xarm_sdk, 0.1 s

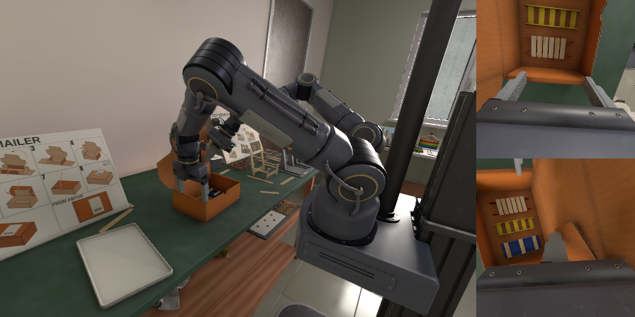R 596 6 158, 37 39 -84, 93 -16 34, 0. L 520 172 88, 0 -18 -98, -100 0 0, 98. Base. Camera 31 728 461, 48 -82 -30, -85 -53 9
right.set_servo_cartesian([596.4, 6.4, 157.7, 158.1, -25.1, 90.1])
right.set_gripper_position(0)
left.set_servo_cartesian([520.4, 172.5, 88.3, -180.0, -10.2, -89.9])
left.set_gripper_position(755)
base.move(0.0, 0.0, 0.0)

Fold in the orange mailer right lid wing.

right.set_servo_cartesian([569.4, -12.6, 159.2, 158.1, -25.1, 90.0])
right.set_gripper_position(2)
left.set_servo_cartesian([518.2, 172.3, 78.7, -180.2, -10.2, -90.0])
left.set_gripper_position(757)
base.move(0.1, -0.1, 0.0)
